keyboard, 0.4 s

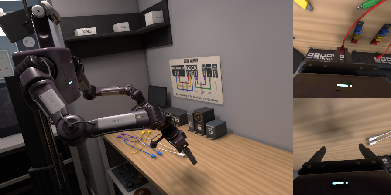R 105 463 800, 41 90 14, -33 1 94, 110. L -35 471 1470, 41 89 22, -48 0 88, 12. Base. Camera 554, -3 22 98, 99 15 0

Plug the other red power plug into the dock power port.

L> d51 f27 w31 q1 x12
